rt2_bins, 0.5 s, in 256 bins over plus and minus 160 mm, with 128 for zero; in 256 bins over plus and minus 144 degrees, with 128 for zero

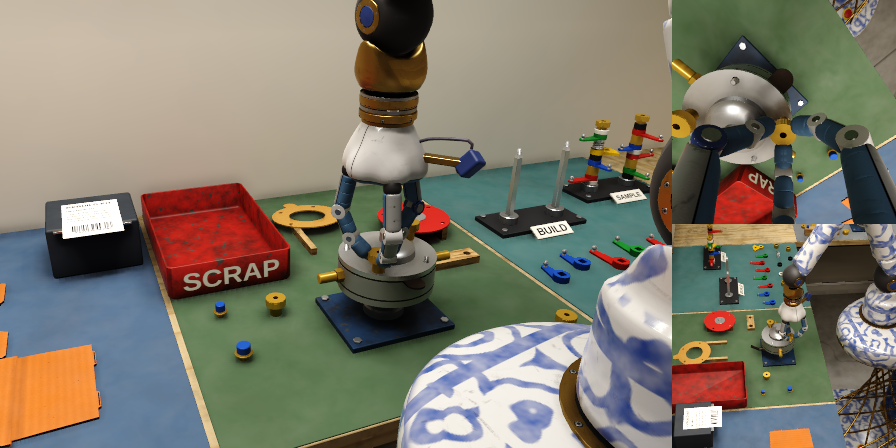R 403 -6 121, 0 0 -100, -8 100 0, 19, tips 0 -18 146, 15 7 145, -15 8 146. Base. Camera -65 379 429, 75 -52 -42, -56 -83 3

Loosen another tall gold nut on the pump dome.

0 128 128 128 128 128 185 247 128 128 128 127 129 129 128 128 128 128 128 128
